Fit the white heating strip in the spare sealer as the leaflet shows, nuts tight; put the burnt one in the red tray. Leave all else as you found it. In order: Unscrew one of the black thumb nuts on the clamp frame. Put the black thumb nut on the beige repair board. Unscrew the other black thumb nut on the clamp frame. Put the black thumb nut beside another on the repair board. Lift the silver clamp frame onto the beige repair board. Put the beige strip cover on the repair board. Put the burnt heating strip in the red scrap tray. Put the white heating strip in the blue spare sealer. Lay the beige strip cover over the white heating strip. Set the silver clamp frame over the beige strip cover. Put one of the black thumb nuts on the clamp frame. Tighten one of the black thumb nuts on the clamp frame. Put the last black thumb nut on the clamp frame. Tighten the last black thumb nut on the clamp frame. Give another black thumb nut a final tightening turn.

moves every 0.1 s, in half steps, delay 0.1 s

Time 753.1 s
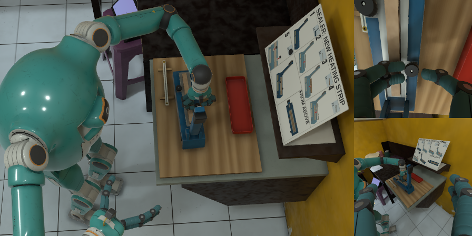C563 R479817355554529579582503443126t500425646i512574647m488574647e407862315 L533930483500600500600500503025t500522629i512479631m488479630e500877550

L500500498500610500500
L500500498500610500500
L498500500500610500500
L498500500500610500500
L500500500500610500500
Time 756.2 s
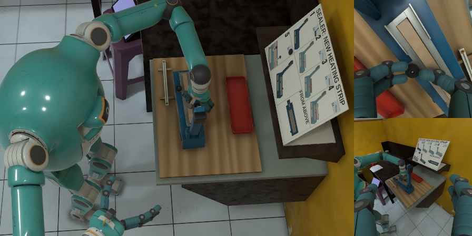C563 R479817354554529579582503443126t500425646i512574647m488574647e407862315 L532931483500600500410500543016t500518629i512484631m488484630e503864552

L500500498500390500500
L500500498500390500500
L500502498500392500500m500508496
L501502498500392500500i500508496
L501502498500390500500
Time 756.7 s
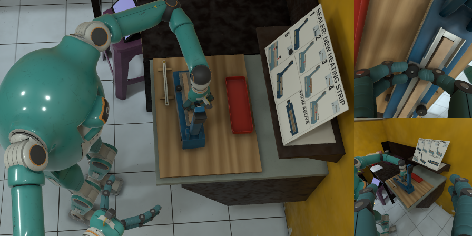C563 R479817355554529579582503443126t500425646i512574647m488574647e407862315 L532930483500600500417500445016t500517629i512484631m488484631e503867552

L501502498500390500500
L501502498502390500500
L502502500502390500500
L504502499500390500500
L504502499500390498500
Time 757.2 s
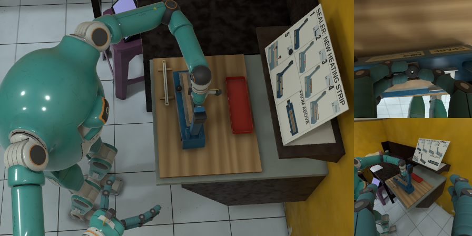C563 R479817355554529579582503443126t500425646i512574647m488574647e407862315 L532930483500600500505500400016t500517629i512484631m488484631e502870551

L504502499500390498500
L504502499500390500500
L504502501500390500500
L504502501500390500500
L504502501500392500500
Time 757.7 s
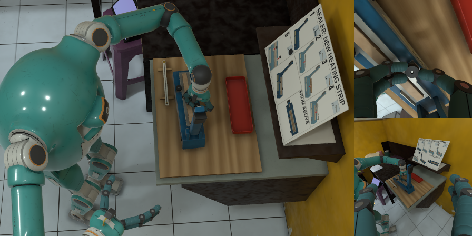C563 R479817355554529579582503443126t500425646i512574647m488574647e407862315 L533930483500600500589500454016t500517629i512484631m488484631e501874551

L502502501500390500500
L502502501500390500500
L502502501502390500500
L502502501502392500500
L502502501500392500500
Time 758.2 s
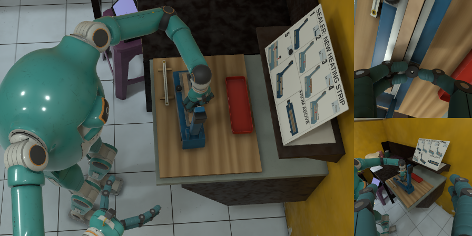C563 R479817354554529579582503443126t500425646i512574647m488574647e407862315 L533930483500600500585500553016t500517629i512484631m488484631e500879550

L502502501500390500500
L502502501500388500500
L500502502500396498500
L502502501500436498500
L502502501500478500500
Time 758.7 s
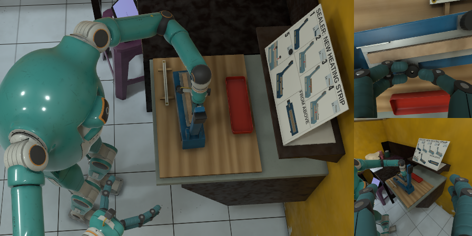C563 R479817354554529579582503443126t500425646i512574647m488574647e407862315 L532930483500600500500500600016t500517629i512484631m488484631e497885549

hold
hold
L500500500500500500500
hold
hold
hold
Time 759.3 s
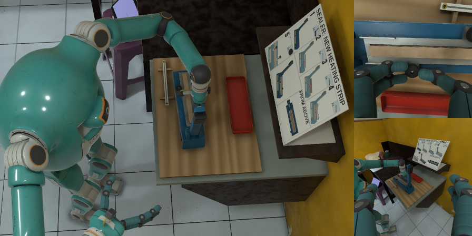C563 R479817355554529579582503443126t500425646i512574647m488574647e407862315 L532930483500600500490500599016t500517629i512484631m488484631e497885548

L502500501500498500500t500496498i500505497m500505497
L502500501500496500500t500499500i500501500m500501500
L502498501500500500500t500501500i500499500m500499500
L502496501500512500500t500503500i500497500m500497500
L502496501500548500500t500504500i500496500m500496500
L502498500500588500500
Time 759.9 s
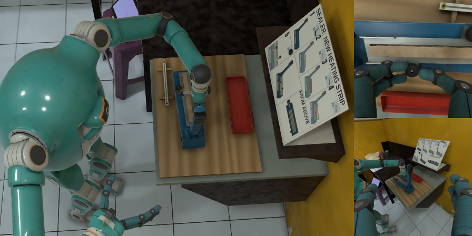C563 R479817355554529579582503443126t500425646i512574647m488574647e407862315 L532930484500600500492500600018t500518629i512482631m488483631e497885549

L501498498500606500500
L500500498500608500500
L500500500500610500500i500500499
L500500500500610500500
L502500500500610500500
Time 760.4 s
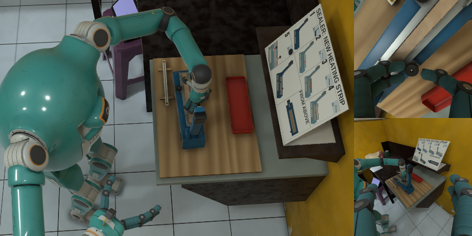C563 R479817355554529579582503443126t500425646i512574647m488574647e407862315 L533930483500600500575500566024t500521629i512480631m488479631e500879550

L500500498500608500500
L500502498500610500500
L500500498500608500500
L500500498500608500500
L500500498500610500500
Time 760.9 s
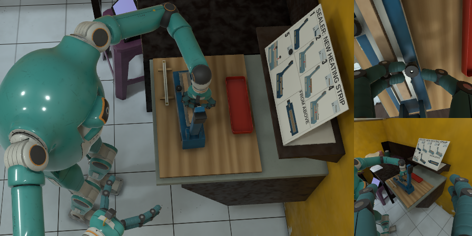C563 R479817355554529579582503443126t500425646i512574647m488574647e407862315 L533930483500600500595500469025t500521629i512480630m488479631e501874551

L498500500500610502500
L498500500500610502500
L500500500498610500500
L498502500498610500500
L498500500500610500500
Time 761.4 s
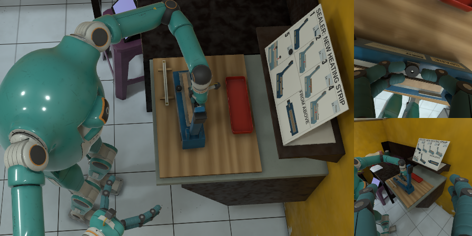C563 R479817355554529579582503443126t500425646i512574647m488574647e407862315 L533930483500600500522500402025t500521629i512480630m488479631e502870551

L500500500500610500500
L500500500500608500500
L498502500500608500500
L498500500500610500500
L499500502500608500500
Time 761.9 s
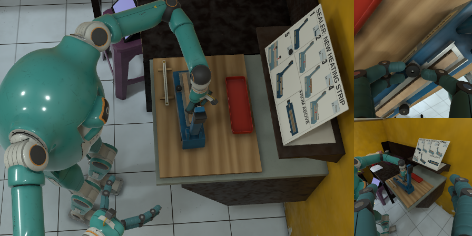C563 R479817355554529579582503443126t500425646i512574647m488574647e407862315 L532930483500600500427500431025t500521629i512480630m488479631e503867551

L500500502498608500500
L500500500499610502500
L500500500500610500500
L500500502500608500500
L500502502500608500500
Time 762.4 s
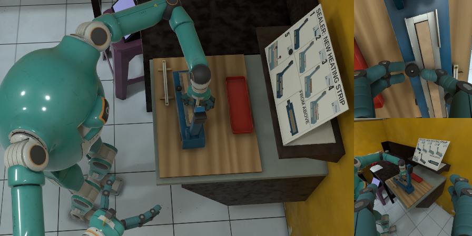C563 R479817355554529579582503443126t500425646i512574647m488574647e407862315 L532930483500600500404500527025t500521629i512480630m488479631e503864552

L500502502500602500500
L500500502500564500500
L500500500
hold
L500500500500500500500
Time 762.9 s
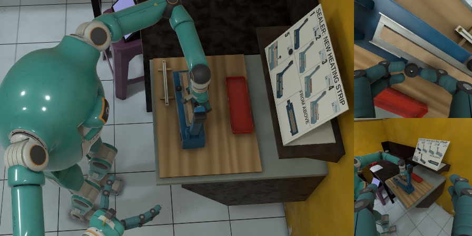C563 R479817355554529579582503443126t500425646i512574647m488574647e407862315 L532930484500600500443500582025t500521629i512480630m488479631e503863552

hold
Lt500496500i500504500m500505499
L500500500500502500500t500495500i500505500m500506499
L500502500500504500500
L500502500500504500500t500497500i500505500m500505500
L500502500500494500500t500501500i500501500m500501500
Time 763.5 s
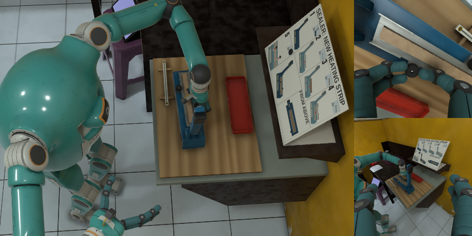C563 R479817354554529579582503443126t500425646i512574647m488574647e407862315 L532930483500600500445500584017t500518629i512483631m488484631e503863552

L498502500500454500500t500498498i500503498m500503498
L498502500500412500500t500494497i500505497m500505497
L498502500500394500500t500493496i500506496m500507496
L500502498500392500500t500493497i500507497m500508497
L500502498500390500500
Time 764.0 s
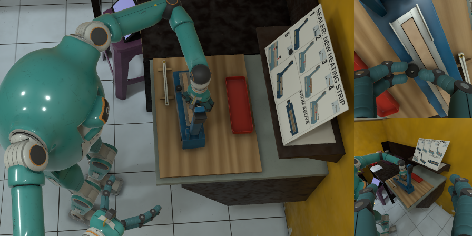C563 R479817354554529579582503443126t500425646i512574647m488574647e407862315 L532930483500600500406500534016t500517628i512484630m488484631e503864552

L500502498500390500500
L500502498500390500500
L500502498500390500500
L501502498500390500500
L501502498500390500500
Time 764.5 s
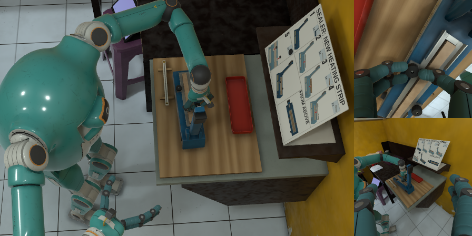C563 R479817355554529579582503443126t500425646i512574647m488574647e407862315 L532930483500600500423500436016t500517629i512484631m488484631e503867552

L501502498500392500500
L501502498500390500500
L504502499500390500500
L504502499500390500500
L504502499500390498500
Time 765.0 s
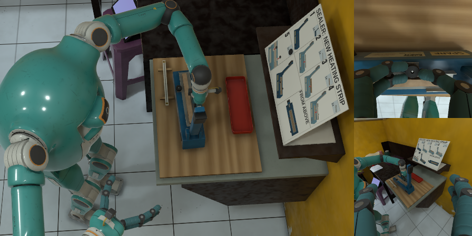C563 R479817355554529579582503443126t500425646i512574647m488574647e407862315 L532930483499600500515500401016t500517629i512484631m488484631e502870551

L504502499500390498500
L504502499500390500500
L504502501500390500500
L504502501500390500500
L504502501500390500500
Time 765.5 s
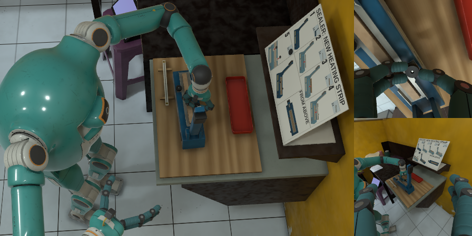C563 R479817354554529579582503443126t500425646i512574647m488574647e407862315 L533930483500600500593500463016t500517629i512484631m488484631e501874551

L502502501500390500500
L502502501500390498500
L502502501502390500500
L502502501500390500500
L502502501500390500500
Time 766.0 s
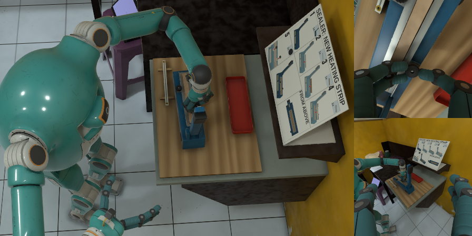C563 R479817354554529579582503443126t500425646i512574647m488574647e407862315 L533930483499600500579500561016t500517629i512484631m488484631e500879550

L502502501500390500500
L500502502502390500500
L500502502502398500500
L500502502500436500500
L502502501500476500500
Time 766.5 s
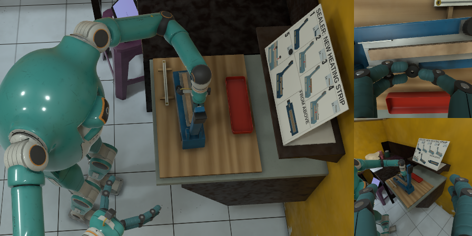C563 R479817354554529579582503443126t500425646i512574647m488574647e407862315 L532930483500600500495500600016t500517629i512484631m488484631e498884549

Li500508496m500509495
hold
L500500500500500500500
hold
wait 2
L502502501500498500500t500494498i500506497m500507496
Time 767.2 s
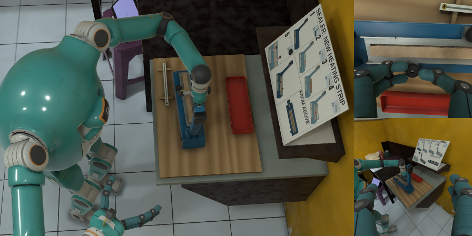C563 R479817354554529579582503443126t500425646i512574647m488574647e407862315 L532930483499600500489500599016t500517629i512484631m488484631e498885548

Lt500498499i500503499m500503499
L502498501t500501500i500499500m500499500
L502496501500510498500t500502500i500498500m500498500
L502496501500548498500t500504500i500496500m500497500
L502498500500588500500m500496500
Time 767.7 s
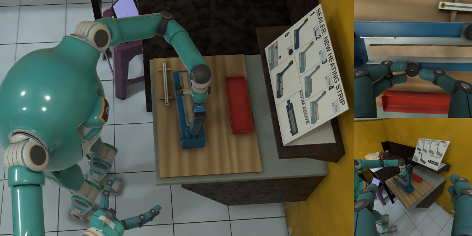C563 R479817355554529579582503443126t500425646i512574647m488574647e407862315 L533930484500600500496500600019t500518629i512482631m488483631e498885548

L502500500500604500500
L500502498500606500500
L500500498500608500500
L500500498500608502500t500500501
L502500500500608500500
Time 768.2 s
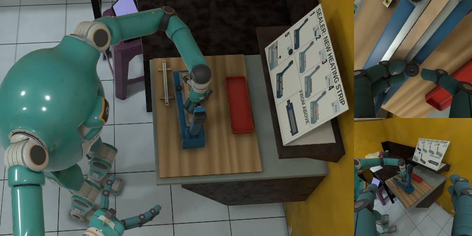C563 R479817355554529579582503443126t500425646i512574647m488574647e407862315 L533930483500600500581500559024t500521629i512480631m488479631e499879550

L500502500500608500500
L500502498500608500500
L500500498500608500500
L500500500500606500500
L500500498500606500500
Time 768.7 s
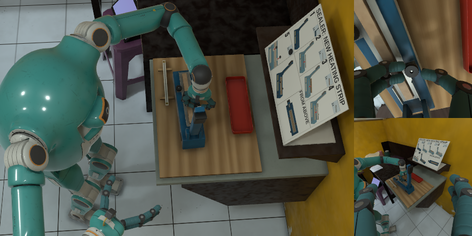C563 R479817355554529579582503443126t500425646i512574647m488574647e407862315 L533930483500600500593500462024t500521630i512480631m488479631e501874551

L500502498500606500500
L498502500500600502500
L500500500500562500500
L500500500498522500500
hold
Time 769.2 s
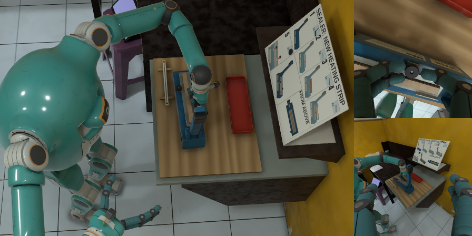C563 R479817355554529579582503443126t500425646i512574647m488574647e407862315 L533930483500600500539500408024t500521630i512480631m488479631e502871551

hold
L500502498500502500500t500496500i500505500m500505500
L498504499502504500500t500495500
Li500506500m500506500
L500500500500494500500t500501500i500501500m500506500
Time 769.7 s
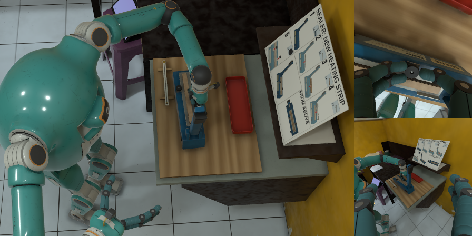C563 R479817355554529579582503443126t500425646i512574647m488574647e407862315 L533930483500600500537500407018t500518630i512483631m488483631e502871551

L500502500500456500500t500500498i500502498m500502498
L500502500500416500500t500496497i500505497m500504497
L502500500500398500500t500492496i500506497m500506496
L502500500500396500500i500506497
L502500501500394498500t500492497i500508497m500507497
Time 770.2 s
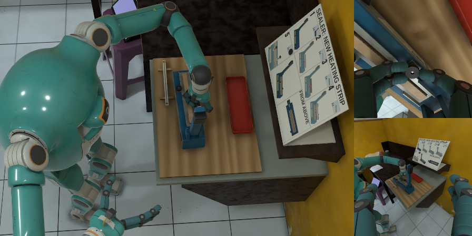C563 R479817355554529579582503443126t500425646i512574647m488574647e407862315 L533931483500600500584500446016t500518629i512484631m488484631e501873551

L502500501500396498500t500493497
L502500501500396500500
L502500501500394500500m500508496
L502500501500396500500
L500500502500394500500
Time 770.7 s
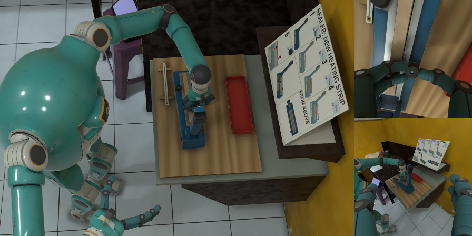C563 R479817355554529579582503443126t500425646i512574647m488574647e407862315 L533930483500600500591500540016t500517629i512484631m488484631e500877551

L500500502500394500500
L500500502500394500500e492526492
L500500502500396500500
L500500502500402500500
L500498502502440500500
